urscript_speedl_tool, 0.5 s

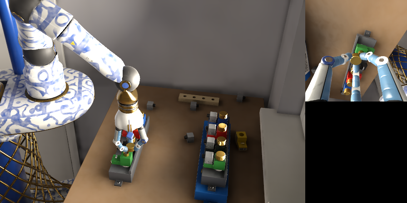R -73 819 912, 1 100 0, -91 1 42, 23, tips 0 -20 146, 16 9 146, -17 9 146. Base. Camera 1758, 0 58 82, 100 0 0

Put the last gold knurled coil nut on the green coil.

speedl(in_tool([0.017, 0.021, 0.004, 0.01, 0.00, -0.27]), a=5)
rq_move(241)
set_thumb([0.000, 0.000, 0.000])
set_index([0.000, 0.000, 0.000])
set_middle([0.000, 0.000, 0.000])
set_base([0.000, 0.000, 0.000])
